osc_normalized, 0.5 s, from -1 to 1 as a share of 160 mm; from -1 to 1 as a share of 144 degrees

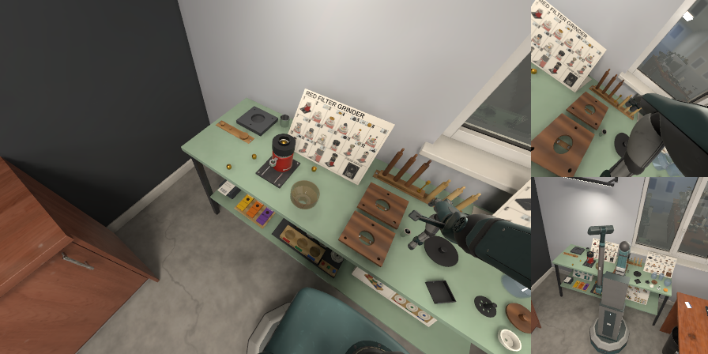R 447 18 295, 2 8 -100, 99 -10 1, 96, tips 16 -32 111, 21 125 111, 4 126 113. Base. Head 37 54. Camera -1 216 861, 47 35 -81, 60 -80 0

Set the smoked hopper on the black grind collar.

[0.114, 0.739, -0.046, -0.011, 0.001, 0.125, -1.00, 0.000, 0.000, 0.000, 0.000, 0.000, 0.000, 0.000, 0.000, 0.000, 0.000, 0.000, 0.000, 0.000, 0.000]
